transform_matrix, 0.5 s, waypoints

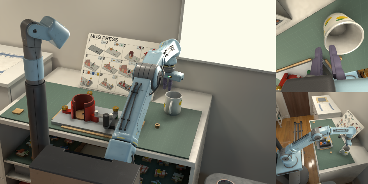R 722 -37 992, 0 0 -100, -27 -96 0, 14. Base. Camera -818 -286 1762, 86 22 -46, 27 -96 5
matrix: 0.963 -0.269 0.002 0.722 -0.269 -0.963 0.003 -0.037 0.001 -0.004 -1.000 0.992; gripper: 0.014
base: 0.000 0.000 0.000

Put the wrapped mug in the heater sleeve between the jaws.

matrix: 0.961 -0.275 0.001 0.720 -0.275 -0.961 0.003 -0.042 0.000 -0.004 -1.000 0.966
